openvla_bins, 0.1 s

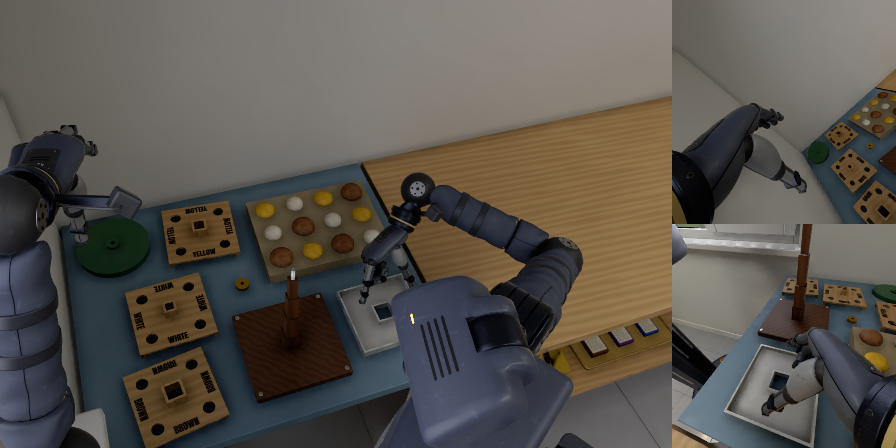R 108 141 1349, 15 95 28, -93 23 -28, 70, tips 15 -11 123, 15 104 124, 6 44 74, -10 40 66, -22 39 60. L -312 -40 796, -10 34 93, 8 94 -34, 96, tips 15 12 123, 21 -106 124, 4 -106 125, -13 -107 122, -28 -104 102. Base. Camera 1199, 7 -64 -77

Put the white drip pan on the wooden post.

128 132 133 129 129 127 142 128 128 128 128 126 128 128 128 128 128 128 128 128 128 128 128 128 128 128 128 128 255 128 128 128 128 128 128 128 128 128 128 128 128 128 128 128 128 128 128
